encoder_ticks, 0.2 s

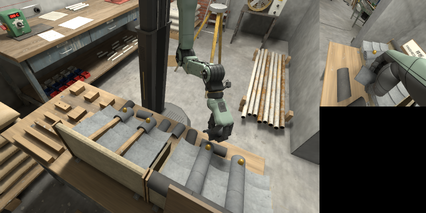R joints 43 14 102 0 -75 -12, 522 -396 173, -3 -14 -99, 83 -55 6, 46, tips 19 21 149, 30 85 150, 8 85 150, -13 51 68. Torso joints 715. Base. Camera 557 -910 788, -38 58 -72, 81 58 3
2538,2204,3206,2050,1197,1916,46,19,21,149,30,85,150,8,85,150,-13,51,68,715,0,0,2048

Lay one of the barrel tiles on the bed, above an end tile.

2622,2206,3235,2140,1160,1764,31,21,41,146,30,76,148,7,75,147,-13,51,68,715,0,0,2048
